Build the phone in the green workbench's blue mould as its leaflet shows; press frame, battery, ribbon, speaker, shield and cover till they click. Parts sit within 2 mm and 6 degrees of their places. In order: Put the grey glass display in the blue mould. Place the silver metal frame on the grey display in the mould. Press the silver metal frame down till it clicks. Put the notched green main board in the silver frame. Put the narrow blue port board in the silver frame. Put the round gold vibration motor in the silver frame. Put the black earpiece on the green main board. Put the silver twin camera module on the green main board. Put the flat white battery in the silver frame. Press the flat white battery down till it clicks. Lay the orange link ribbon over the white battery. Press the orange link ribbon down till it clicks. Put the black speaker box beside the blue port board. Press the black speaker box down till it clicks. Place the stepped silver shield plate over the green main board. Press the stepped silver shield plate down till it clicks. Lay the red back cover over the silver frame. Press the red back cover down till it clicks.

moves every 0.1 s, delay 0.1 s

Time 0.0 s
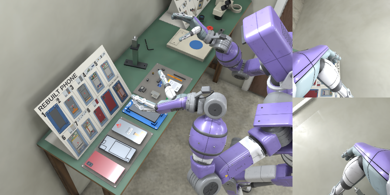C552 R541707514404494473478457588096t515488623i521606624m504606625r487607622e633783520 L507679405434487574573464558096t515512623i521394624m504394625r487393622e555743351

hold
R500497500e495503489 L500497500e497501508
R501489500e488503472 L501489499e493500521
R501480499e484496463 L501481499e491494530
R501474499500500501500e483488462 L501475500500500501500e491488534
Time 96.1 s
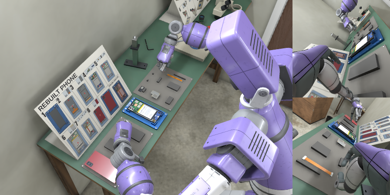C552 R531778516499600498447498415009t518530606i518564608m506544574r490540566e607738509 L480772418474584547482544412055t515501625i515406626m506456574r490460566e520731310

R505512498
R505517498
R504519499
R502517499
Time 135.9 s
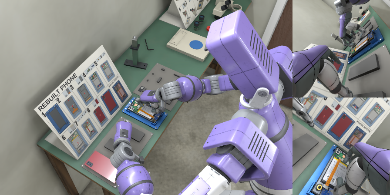C552 R507779453498600502415497552027t516518606i516576607m506543574r490540566e587763477 L480772418474584547482544412055t515501625i515406626m506456574r490460566e520731310

hold
R498502497500502500500
R496505493500504500500
R496506492500505500500
R496505493500505500500
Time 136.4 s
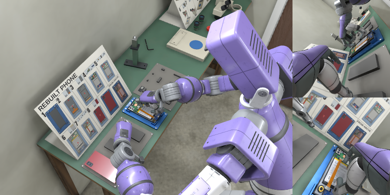C552 R506780451498600502417497555027t516518606i516576607m506543574r490540566e586764474 L480772418474584547482544412055t515501625i515406626m506456574r490460566e520731310

R498504496
R499503498
R500504500
R500505500
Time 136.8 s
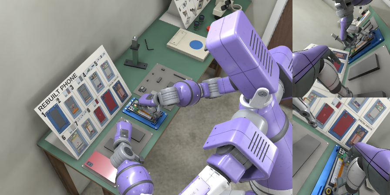C552 R505782450498600502419497558027t516518606i516576607m506543574r490540566e585764473 L480772418474584547482544412055t515501625i515406626m506456574r490460566e520731310

hold
hold
R500503501500498500500t501500501i500499501
R500503500500496500500
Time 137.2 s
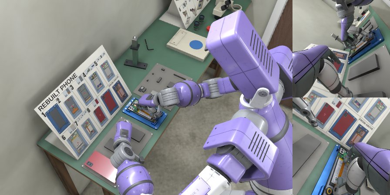C552 R505782449498600502419497558027t516518606i516576607m506543574r490540566e585764473 L480772418474584547482544412055t515501625i515406626m506456574r490460566e520731310

R500503500500496499500
R500503500500495499500
R500503500500495500500e504498507
R501503500500495500500
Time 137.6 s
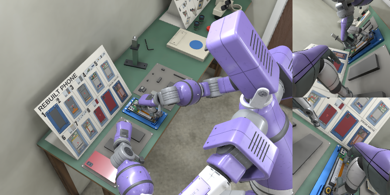C552 R505782449497600501415497552026t516518606i516575607m506543574r490540566e586764475 L480772418474584547482544412055t515501625i515406626m506456574r490460566e520731310

hold
hold
R500500500
R501496501
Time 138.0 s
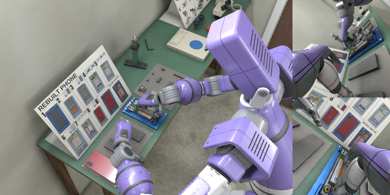C552 R505782449497600502413497549026t516518606i516575607m506543574r490540566e587763476 L480772418474584547482544412055t515501625i515406626m506456574r490460566e520731310

R502494503500501500500i500500501
R504494506500502500500i500501500
R504494508500502500500
R504495507500502500500t500500499i500500499
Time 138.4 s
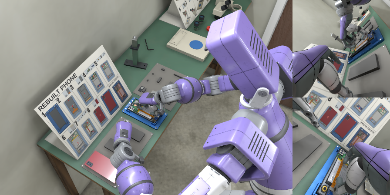C552 R506780451498600501414497550026t517518607i516575608m506543574r490540566e587763476 L480772418475584547482544412055t515501625i515406626m506456574r490460566e520731310

hold
hold
R500500501
hold
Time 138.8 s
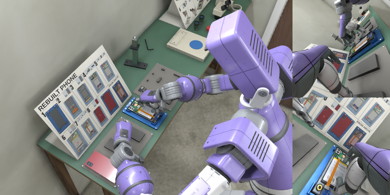C552 R507779453498600501415497552026t517519606i516575607m506543574r490540566e587763477 L480772418474584547482544412055t515501625i515406626m506456574r490460566e520731310

R500500500
hold
R499501498
R497504495500501500500
R496505493500502500500
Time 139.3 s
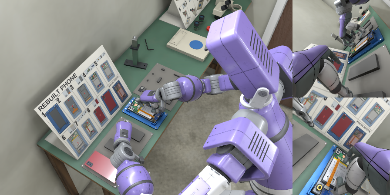C552 R507779452498600502415497552026t517519606i516575607m506543574r490540566e587763477 L480772418474584547482544412055t515501625i515406626m506456574r490460566e520731310

R496505493500502500500
R497505495
R498504498
R499503500
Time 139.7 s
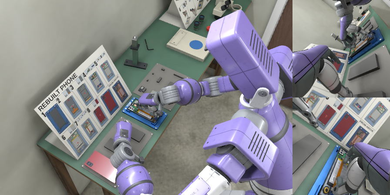C552 R505781450498600502416497554026t517519606i516575607m506543574r490540566e586763474 L480772418474584547482544412055t515501625i515406626m506456574r490460566e520731310

R500504500
R500505500
hold
R501503500500499499500i500500501
